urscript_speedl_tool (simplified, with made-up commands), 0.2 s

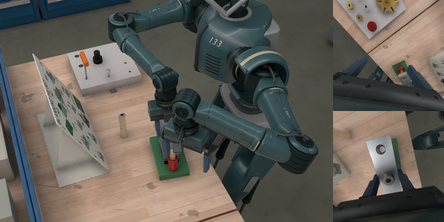R -33 1214 1250, 0 100 -1, 98 0 20, 50. L 22 1100 1017, 0 100 2, -88 -1 48, 110. Base. Camera 1343, -2 67 74, 100 3 0

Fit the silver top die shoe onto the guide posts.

right: speedl(in_tool([0.000, 0.000, 0.023, 0.00, 0.00, 0.00]), a=5)
right: rq_move(163)
left: speedl(in_tool([0.000, 0.000, 0.000, 0.00, 0.00, 0.00]), a=5)
left: rq_move(0)
set_base([0.000, 0.000, 0.00])
